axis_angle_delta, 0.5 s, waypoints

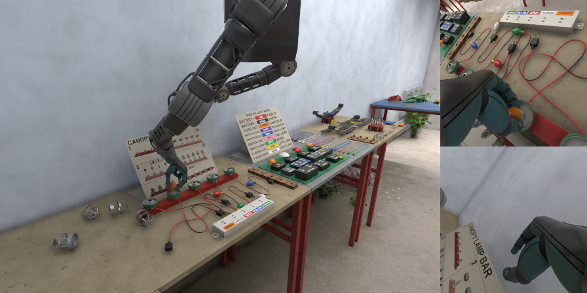R 318 -273 327, 57 10 -81, 80 15 58, 16, tips 15 25 125, 15 69 126, 7 44 74, -10 40 66. L 349 2 82, 33 6 -94, 93 16 33, 18, tips 15 -29 124, 23 -61 125, 5 -62 125, -10 -42 56. Base. Camera 189 993 588, -4 -95 -32, -100 5 -2

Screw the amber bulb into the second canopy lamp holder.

right position: 0.0 0.0 0.0; thumb: 0.0 0.0 0.0; index: 0.0 0.0 0.0; middle: 0.0 0.0 0.0; ring: 0.0 0.0 0.0
left position: -0.1 0.1 0.1; rotation: -0.01 0.01 -1.00 50.3; gripper: 0.3; thumb: -0.1 -1.7 -0.5; index: -0.1 0.8 -0.3; middle: 0.0 0.8 -0.3; ring: 0.0 0.0 0.0
base: 0.0 0.0 0.0
